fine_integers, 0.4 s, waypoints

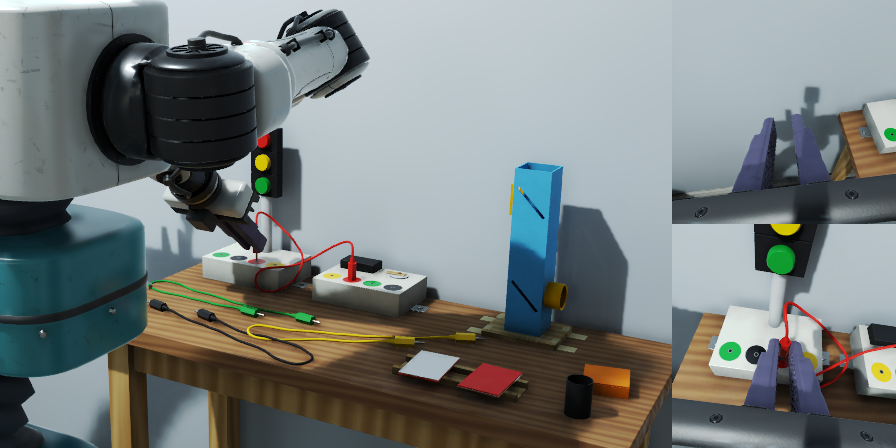R 600 50 72, 77 -2 -64, -3 -100 0, 13. L 587 310 185, 76 -3 -65, -4 -100 0, 20. Base. Camera -644 -724 493, 86 44 -26, 46 -89 2
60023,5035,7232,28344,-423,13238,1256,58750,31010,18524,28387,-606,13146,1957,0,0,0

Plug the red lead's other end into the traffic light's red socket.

59784,4906,5107,28323,-486,13302,0,58756,31002,18522,28387,-609,13146,1957,-13,1,0
